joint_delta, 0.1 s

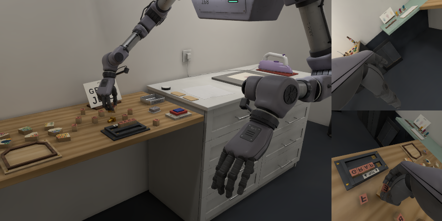R joints -40 62 100 77 -35 -32, 232 -503 84, -24 -1 -97, 85 49 -22, 21, tips 15 28 124, 22 64 125, 5 64 125, -12 41 57, -27 38 53. L joints -26 17 125 9 -61 11, 346 327 166, 0 0 -100, -100 0 0, 96, tips 15 12 123, 26 -105 124, 5 -106 125, -16 -106 122, -40 -102 103. Torso joints 647. Base. Camera 830 673 544, -58 -74 -35, -79 61 1

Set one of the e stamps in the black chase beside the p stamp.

R478432559192500846485t502515495i499492498m500493497r500501499l500501498 L500501500500500501500t500500500 B500500500
